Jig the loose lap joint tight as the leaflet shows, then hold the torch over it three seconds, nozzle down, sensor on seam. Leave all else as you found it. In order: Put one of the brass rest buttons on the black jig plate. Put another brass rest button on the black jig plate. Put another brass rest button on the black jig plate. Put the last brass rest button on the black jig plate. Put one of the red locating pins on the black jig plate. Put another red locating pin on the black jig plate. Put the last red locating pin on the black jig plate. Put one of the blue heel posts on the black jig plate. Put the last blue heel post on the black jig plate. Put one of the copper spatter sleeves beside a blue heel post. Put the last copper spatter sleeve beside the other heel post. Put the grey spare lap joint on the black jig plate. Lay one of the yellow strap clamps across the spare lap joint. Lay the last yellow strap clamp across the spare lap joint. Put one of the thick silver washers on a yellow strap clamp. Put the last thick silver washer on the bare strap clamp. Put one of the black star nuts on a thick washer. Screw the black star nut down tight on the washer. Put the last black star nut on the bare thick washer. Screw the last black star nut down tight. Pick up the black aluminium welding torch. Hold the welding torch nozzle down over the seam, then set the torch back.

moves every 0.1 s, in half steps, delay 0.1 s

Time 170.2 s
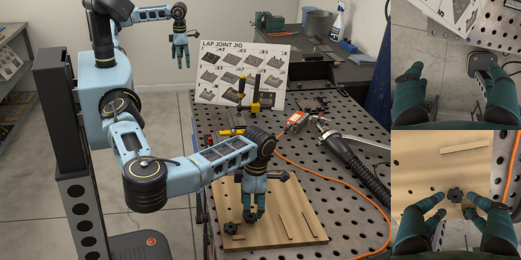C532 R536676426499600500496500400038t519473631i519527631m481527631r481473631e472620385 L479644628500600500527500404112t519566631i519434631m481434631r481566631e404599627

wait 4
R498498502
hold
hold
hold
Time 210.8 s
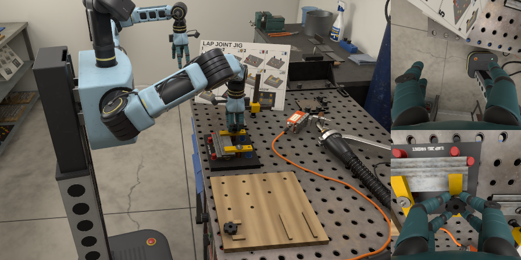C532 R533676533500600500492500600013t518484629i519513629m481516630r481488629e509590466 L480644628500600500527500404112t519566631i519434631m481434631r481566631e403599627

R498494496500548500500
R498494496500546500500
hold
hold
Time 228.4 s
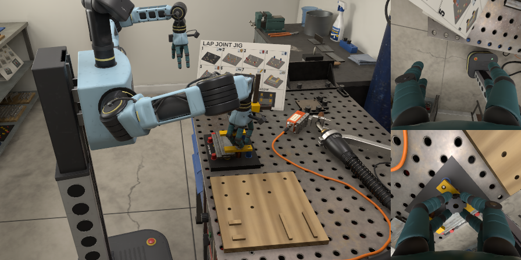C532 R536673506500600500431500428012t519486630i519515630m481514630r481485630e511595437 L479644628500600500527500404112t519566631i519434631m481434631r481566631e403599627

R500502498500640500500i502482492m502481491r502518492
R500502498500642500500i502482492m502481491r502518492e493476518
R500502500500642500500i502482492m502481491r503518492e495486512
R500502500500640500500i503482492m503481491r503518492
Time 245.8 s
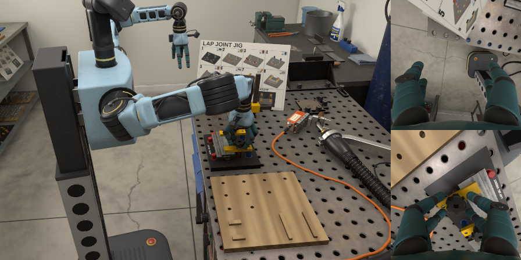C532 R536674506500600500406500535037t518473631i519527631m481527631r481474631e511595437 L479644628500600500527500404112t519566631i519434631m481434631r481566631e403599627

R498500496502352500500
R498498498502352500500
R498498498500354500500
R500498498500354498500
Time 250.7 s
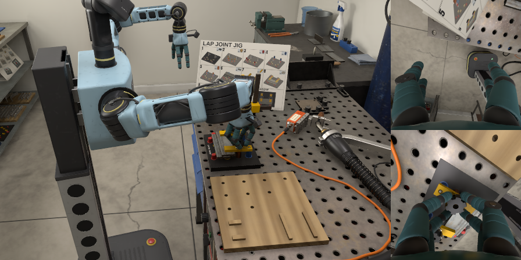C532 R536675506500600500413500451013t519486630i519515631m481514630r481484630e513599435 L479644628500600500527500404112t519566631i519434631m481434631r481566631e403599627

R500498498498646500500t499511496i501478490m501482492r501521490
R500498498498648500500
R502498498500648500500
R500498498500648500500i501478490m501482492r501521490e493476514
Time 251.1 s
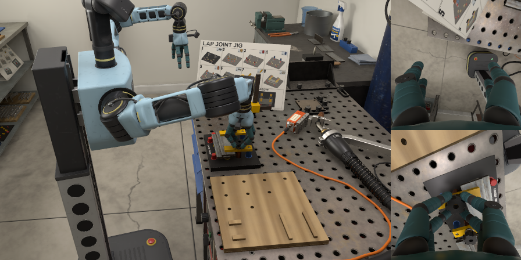C532 R536675506500600500406500535013t519486630i519516631m481515630r481485630e512596437 L479644628500600500527500404112t519566631i519434631m481434631r481566631e403599627

R500498498500648500500i501478490m501482492r501521490
R500498498500644500500t499509497i501482493m501485494r501517493
R500498498500612500500t500504499i500493498m500494498r500507498
R500498496500572500500t500499500i500501500m500501500r500499500
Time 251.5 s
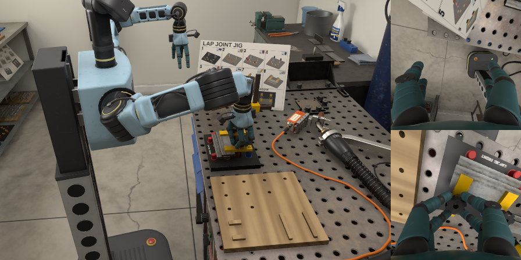C532 R536675506500600500466500594013t520486630i519516631m481514630r481484630e510592439 L479644628500600500527500404112t519566631i519434631m481434631r481566631e403599627

R500498496500536500500t500497500i500503500m500503500r500497500
Rt500495500i500505500m500505500r500496500
Rt499489500i500510499m500511500r500489500
Rt499488500i500511499r500491500
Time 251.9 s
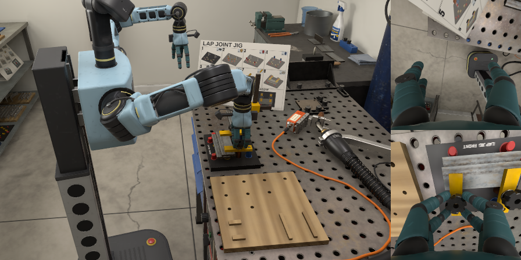C532 R536675506500600500498500600020t520482630i519519631m481518630r481481631e510590440 L479644628500600500527500404112t519566631i519434631m481434631r481566631e403599627

R498500498500500500500t499493500i500506500m500506501r500494500
hold
Rt500501500i500499500
R498498498500494500500i500499500
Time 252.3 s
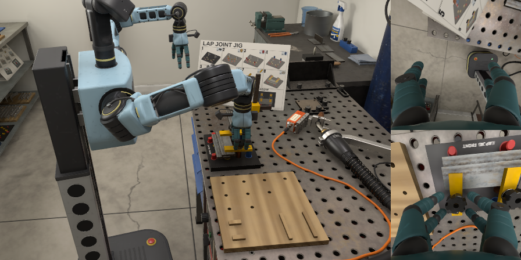C532 R536675506500600500498500600039t519472631i519528631m481527631r481473631e510590440 L479644628500600500527500404112t519566631i519434631m481434631r481566631e403599627

R498498498500456500500
R498500498500410500500
R498500498500376500500
R500500498502360500500
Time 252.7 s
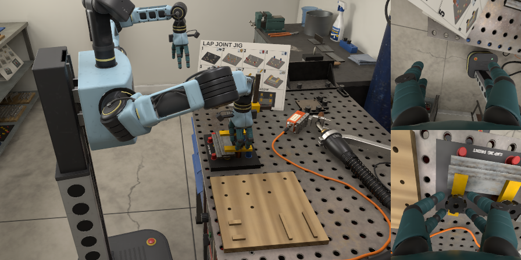C532 R536675506500600500467500594038t519473631i519527631m481527631r481473631e510591439 L479644628500600500527500404112t519566631i519434631m481434631r481566631e403599627

R500500498502354500500e506520490
R498500496500354500500
R498498498500354498500
R498498498500354498500
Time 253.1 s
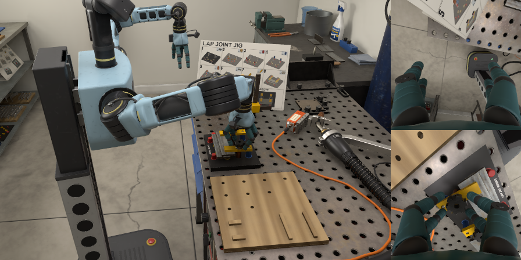C532 R537675505500600500407500537038t519473631i519527631m481527631r481473631e511595437 L479644628500600500527500404112t519566631i519434631m481434631r481566631e403599627

R498498498500352500500
R498500498500352500500e504516494
R498500496500354500500
R498500498502354500500
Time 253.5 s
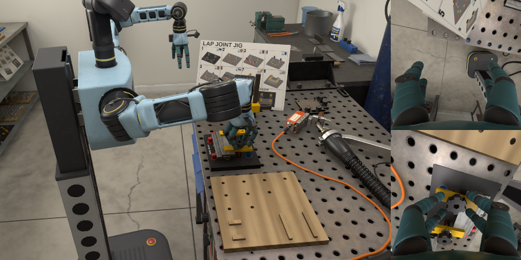C532 R536675506500600500412500453038t519473631i519527631m481527631r481473631e512598436 L479644628500600500527500404112t519566631i519434631m481434631r481566631e403599627

R498500498502354500500
R500498498502354500500
R500500498500354500500e502512498
R498500496500354498500
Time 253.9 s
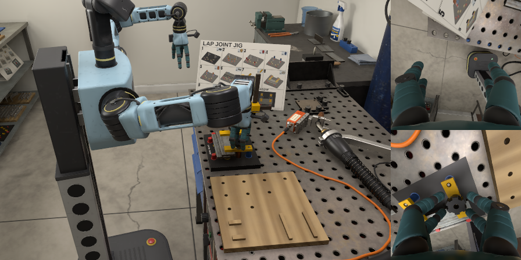C532 R536675506499600500479500402038t519473631i519527631m481527631r481473631e513601435 L479644628500600500527500404112t519566631i519434631m481434631r481566631e403599627

R498500498500352498500
R498498498502352500500
R498498498500354500500e502510498
R500498498500354500500
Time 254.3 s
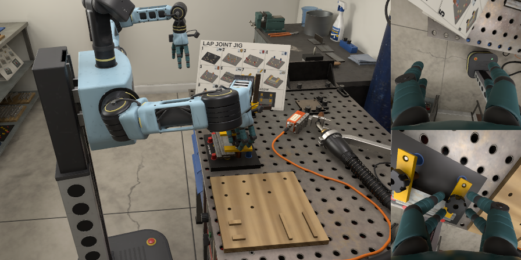C532 R536675506500600500561500421038t519473631i519527631m481527631r481473631e513604434 L479644628500600500527500404112t519566631i519434631m481434631r481566631e403599627

R498500496500354500500
R498500498500354500500
R498500498502354500500e502508500
R498500498500358500500t500504500i500496500m500495500r500504500
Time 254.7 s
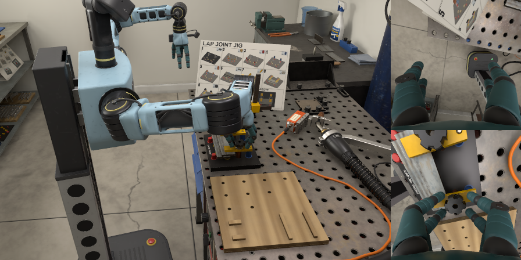C532 R536675506500600500600500495038t519473631i519527631m481527631r481473631e514606434 L479644628500600500527500404112t519566631i519434631m481434631r481566631e403599627

R500498498500388500500t500511500i500488500m500488500r500512500
R500498498500426500500t500511501m500488500
Rm500496500
R498500496500486500500t500505498i500491497m500490496r500510497
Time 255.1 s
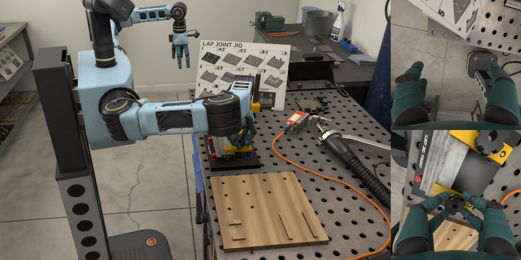C532 R536675506500600500584500554019t519482632i519518631m481517631r481482631e514606433 L479644628500600500527500404112t519566631i519434631m481434631r481566631e403599628

Rt499515492i500477488m500475487r500525487
Rt499524486i500465477m500463476r500537476
Rt499524486i500465477m500464475r500536476
Rt499523487m500465476r500534477
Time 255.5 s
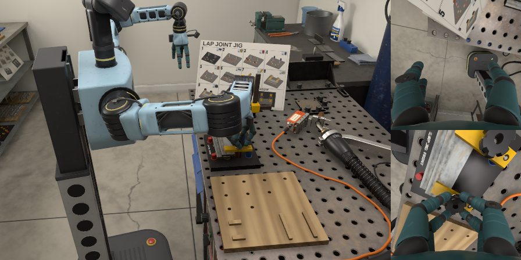C532 R536675506500600500582500557012t519485629i519514629m481514630r481486630e514607433 L479644628500600500527500404112t519566631i519434631m481434631r481566631e403599627

Rt499522488
R500496498i500467478m500465477
hold
R500496498500530500500
R500496498500578500500
R500496498500618500500
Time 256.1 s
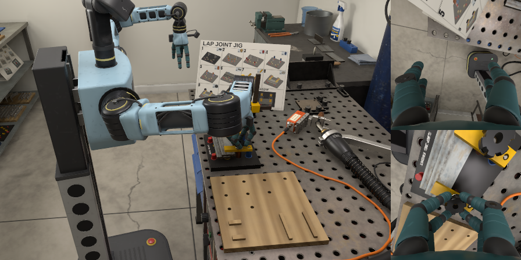C532 R536675506500600500585500553012t520485629i519514629m481513629r481486629e514607433 L479644628500600500527500404112t519566631i519434631m481434631r481566631e403599627

R500496498502640500500e498488502
R500496498502646500500
R500496498500648500500
R500496498500650500500
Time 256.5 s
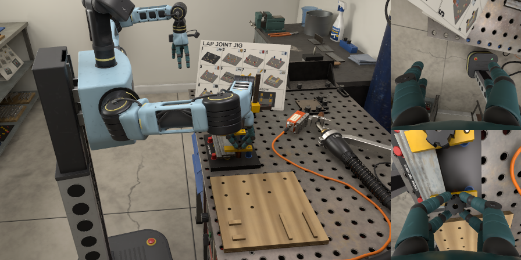C532 R536675505500600500598500483012t520485629i519514629m481513629r481486629e514605434 L479644628500600500527500404112t519566631i519434631m481434631r481566631e403599627

R500496498500650500500e498484506
R500496498500650498500
R500496500500648498500
R500496500500650498500
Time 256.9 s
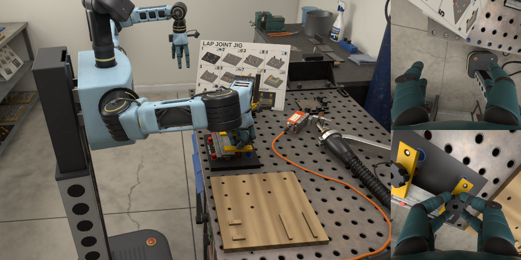C532 R536675505499600500550500413012t520485629i519513629m481513629r481486629e513603434 L479644628500600500527500404112t519566631i519434631m481434631r481566631e403599627

R502496498500650498500
R502496498500650500500e498482508
R502496498500648500500
R502496498500650498500
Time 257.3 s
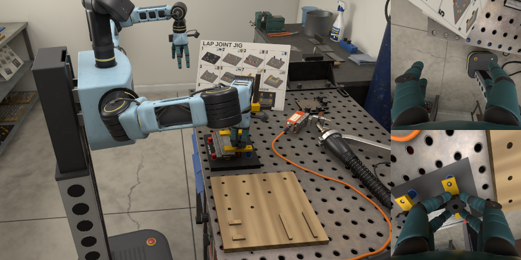C532 R536675505499600500465500406012t519485629i519514629m481514629r481486629e513601435 L479644628500600500527500404112t519566631i519434631m481434631r481566631e403599627

R502496498500650498500
R502496498500650498500e496480510
R502496498500650500500
R502496498500650500500
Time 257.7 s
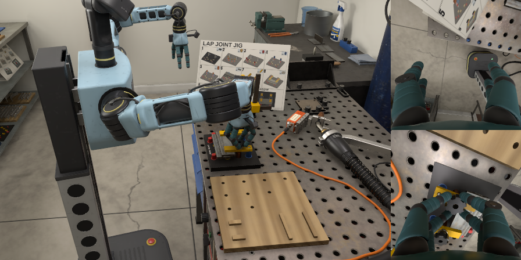C532 R536675506500600500406500466012t519485629i519514629m481514630r481486629e512599436 L479644628500600500527500404112t519566631i519434631m481434631r481566631e403599627

R502496498500650500500
R502496496500650500500e493474514
R502496496498650500500
R502496496498626500500
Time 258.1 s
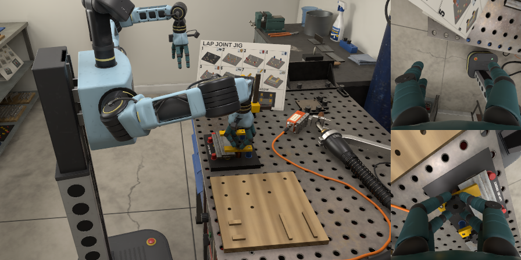C532 R536675506500600501413499550012t519485629i519514629m481514630r481487629e512595437 L479644628500600500527500404112t519566631i519434631m481434631r481566631e403599627

R502496496498590500500i501468479m501464476r501532479
R500496496500552500500
hold
hold
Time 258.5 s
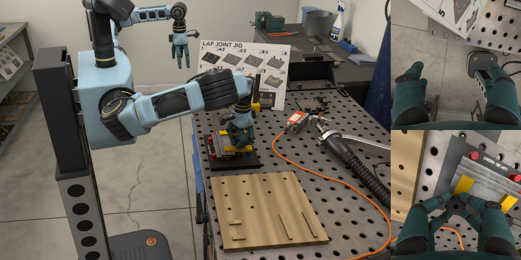C532 R536675506500600500453500588013t519484629i519513629m481515630r481487629e511592439 L479644628500600500527500404112t519566631i519434631m481434631r481566631e403599627

hold
hold
R500496496500522500500
R500496496500536500500
